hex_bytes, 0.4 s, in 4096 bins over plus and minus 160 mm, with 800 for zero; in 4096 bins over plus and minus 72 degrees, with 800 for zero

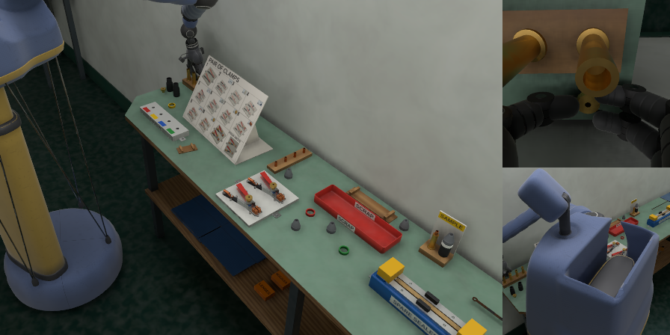R -230 1145 2139, 15 98 10, -55 0 83, 13, tips 0 -19 158, 15 17 160, -15 18 160. Base. Camera 1163, 2 63 78, 100 -2 0

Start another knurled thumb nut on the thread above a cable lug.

7C3807670800800800FFF800800800800800800800800800800800800
